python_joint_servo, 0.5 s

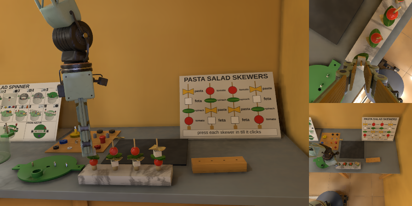R joints -31 27 129 0 24 40, 517 296 112, 0 0 -100, -15 -99 0, 20. Torso joints 155. Base. Camera 405 -496 404, 40 89 -21, 90 -42 -6
arm.servo_j([-0.546, 0.473, 2.247, -0.003, 0.422, 0.696])
arm.gripper.move(0.020)
torso.move(0.155)
base.move(0.000, 0.000, 0.000)

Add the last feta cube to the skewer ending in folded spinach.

arm.servo_j([-0.547, 0.476, 2.250, -0.006, 0.414, 0.699])
arm.gripper.move(0.035)
